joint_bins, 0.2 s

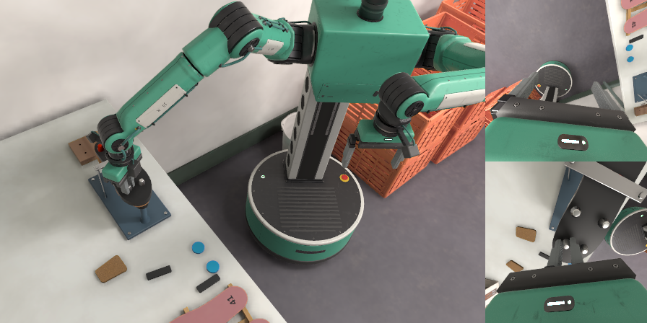R joints 131 23 133 80 29 54 -132, 498 -699 176, 0 0 -100, -92 40 0, 16. L joints 117 2 -93 72 -64 96 -109, 570 -97 386, 0 0 -100, 0 -100 0, 110. Torso joints 606. Base. Camera 1189 -475 1125, -64 8 -77, 3 100 7

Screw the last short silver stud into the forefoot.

117 119 115 129 153 135 197 22 128 128 128 128 128 128 128 255 128 128 128 128
